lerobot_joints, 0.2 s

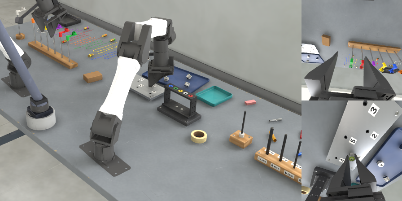R joints 27 49 54 76 93 72, 455 -62 36, 3 -4 -100, 71 71 0, 19. L joints -8 -30 110 81 87 -7, 215 317 189, 32 -1 -95, 1 100 -1, 75. Camera -579 -1245 885, 57 65 -51, 76 -65 3
{"right_j1.pos": 26.9, "right_j2.pos": 48.9, "right_j3.pos": 53.9, "right_j4.pos": 76.4, "right_j5.pos": 92.9, "right_j6.pos": 71.8, "right_grip.pos": 25, "left_j1.pos": -7.6, "left_j2.pos": -29.8, "left_j3.pos": 110.1, "left_j4.pos": 81.3, "left_j5.pos": 87.0, "left_j6.pos": -7.4, "left_grip.pos": 100}

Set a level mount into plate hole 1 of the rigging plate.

{"right_j1.pos": 26.7, "right_j2.pos": 44.8, "right_j3.pos": 61.2, "right_j4.pos": 74.1, "right_j5.pos": 92.9, "right_j6.pos": 94.6, "right_grip.pos": 19, "left_j1.pos": -7.6, "left_j2.pos": -29.8, "left_j3.pos": 110.1, "left_j4.pos": 81.3, "left_j5.pos": 87.0, "left_j6.pos": -7.4, "left_grip.pos": 100}
